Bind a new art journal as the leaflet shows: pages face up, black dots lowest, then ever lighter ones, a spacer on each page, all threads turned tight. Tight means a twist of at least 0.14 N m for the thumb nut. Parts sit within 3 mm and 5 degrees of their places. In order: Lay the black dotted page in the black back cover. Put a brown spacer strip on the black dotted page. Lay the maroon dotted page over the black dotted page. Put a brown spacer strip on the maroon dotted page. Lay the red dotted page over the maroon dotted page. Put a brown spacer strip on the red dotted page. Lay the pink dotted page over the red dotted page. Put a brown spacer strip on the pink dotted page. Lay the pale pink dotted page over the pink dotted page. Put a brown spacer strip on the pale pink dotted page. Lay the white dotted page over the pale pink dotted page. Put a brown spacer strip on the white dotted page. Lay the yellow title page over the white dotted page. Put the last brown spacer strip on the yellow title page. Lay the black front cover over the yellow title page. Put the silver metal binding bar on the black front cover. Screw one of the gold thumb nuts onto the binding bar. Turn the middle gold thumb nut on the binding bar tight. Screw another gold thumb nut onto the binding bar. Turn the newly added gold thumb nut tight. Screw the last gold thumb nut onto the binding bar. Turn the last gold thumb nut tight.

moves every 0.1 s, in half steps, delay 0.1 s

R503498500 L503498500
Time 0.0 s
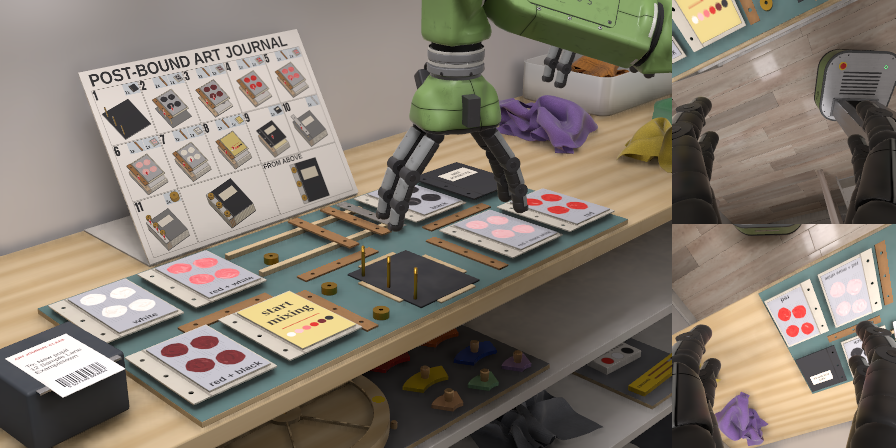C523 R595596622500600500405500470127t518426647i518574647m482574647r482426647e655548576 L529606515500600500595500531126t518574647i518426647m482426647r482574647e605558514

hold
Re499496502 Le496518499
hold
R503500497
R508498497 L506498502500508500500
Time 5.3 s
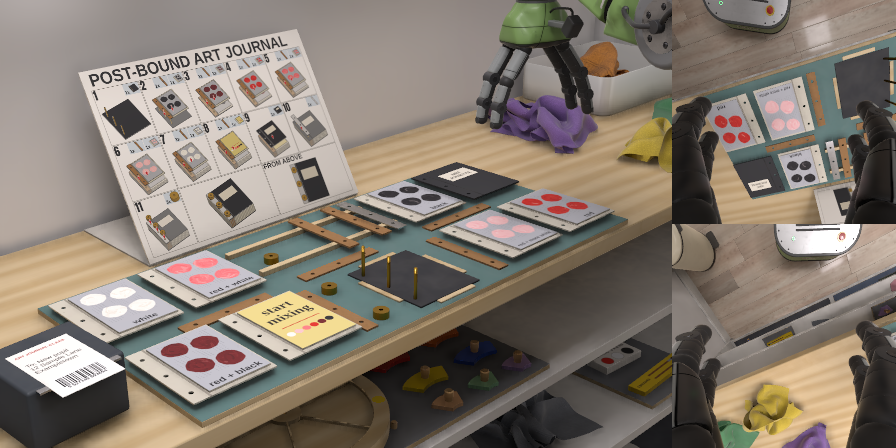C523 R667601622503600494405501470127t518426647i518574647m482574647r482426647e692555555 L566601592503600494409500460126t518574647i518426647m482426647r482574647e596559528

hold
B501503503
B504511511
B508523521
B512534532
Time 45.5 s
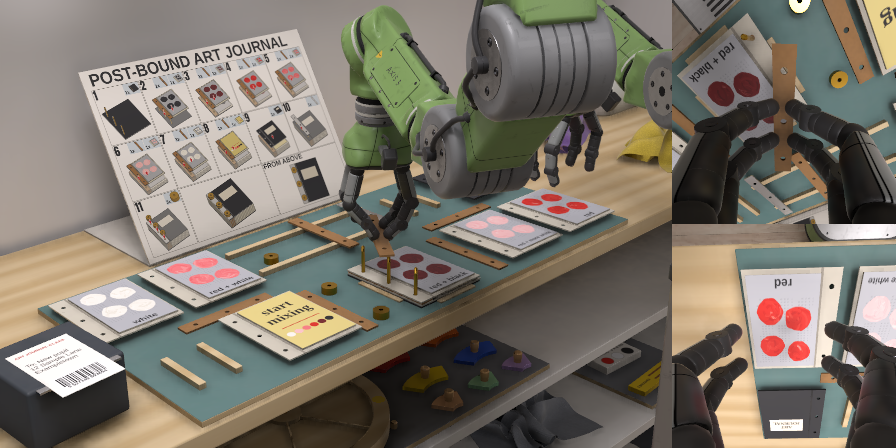C523 R586636631500600500426500433075t518454647i518545647m482545647r482454647e609585558 L512636571500600501402500480004t518508646i518488646m482488647r482511646e534584498

L533510468500432500500
L523508480501456498500
L509504492501478498500
hold
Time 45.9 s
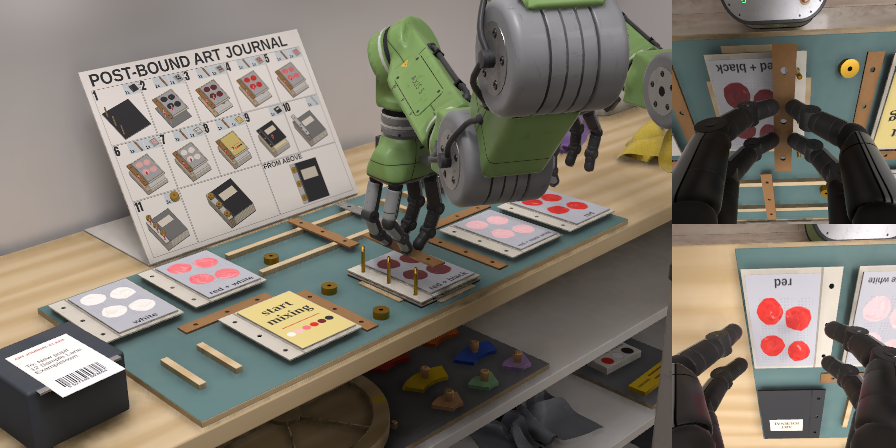C523 R586636631500600500426500433075t518454647i518545647m482545647r482454647e609585558 L519638565499600501423500436004t518508646i518488646m482488647r482511646e536583490

L498500499498500499500
hold
hold
L491498495e499508502
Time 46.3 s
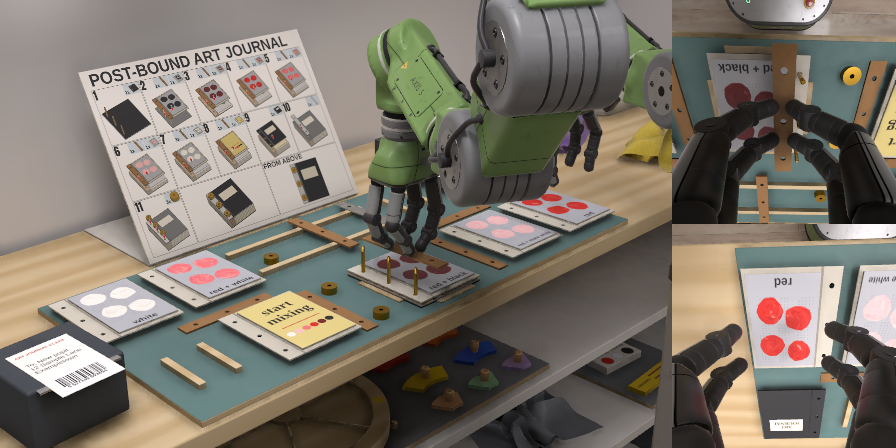C523 R586637631500600500426500433075t518454647i518545647m482545647r482454647e609585558 L519638565500600500426500433004t518508646i518488646m482488647r482511646e536583490

L480498493
L474500494
L477500496
L487502497
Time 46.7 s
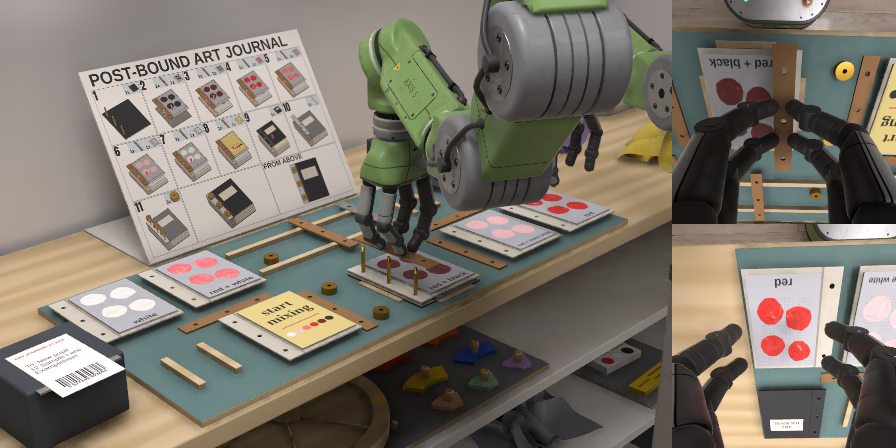C523 R586636631500600500426500433075t518454647i518545647m482545647r482454647e609586558 L516638564500600500426500433004t518508646i518488646m482488647r482511646e536584490

L494502498
hold
L500502497
L501504498
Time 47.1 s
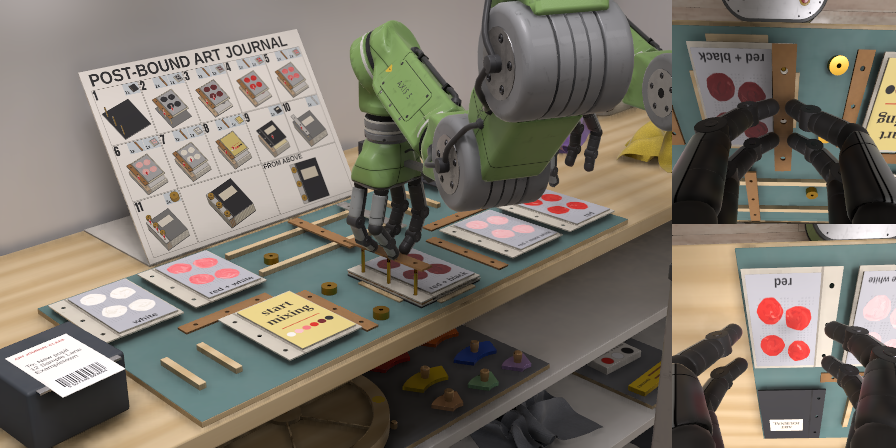C523 R586636631500600500426500433075t518454647i518545647m482545647r482454647e609586558 L514639564500600500425500433004t518508646i518488646m482488647r482511646e536584491

L501508498
L501512498
L500512497
L500510497502502501500
